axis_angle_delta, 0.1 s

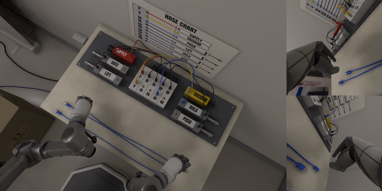R 553 -291 91, 20 -57 -80, 97 0 24, 10, tips 16 32 134, 17 69 135, 7 47 80, -11 43 71. L 552 234 91, 8 47 -88, -97 -15 -17, 10, tips 16 -32 134, 17 -69 135, 7 -47 80, -11 -43 71. Base. Camera 529 -104 1087, 20 12 -97, 51 -86 0

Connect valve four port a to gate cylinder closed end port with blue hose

right position: -0.8 -0.3 -1.5; rotation: -0.50 0.86 -0.10 5.1; gripper: 1.0; thumb: 0.0 -0.1 0.0; index: 0.0 0.0 0.0; middle: 0.0 0.0 0.0; ring: 0.0 0.0 0.0
left position: -0.7 0.9 -1.5; rotation: 0.74 0.30 -0.60 8.3; gripper: 0.9; thumb: 0.0 0.0 0.0; index: 0.0 0.0 0.0; middle: 0.0 0.0 0.0; ring: 0.0 -0.1 -0.1
base: 0.0 0.0 0.0
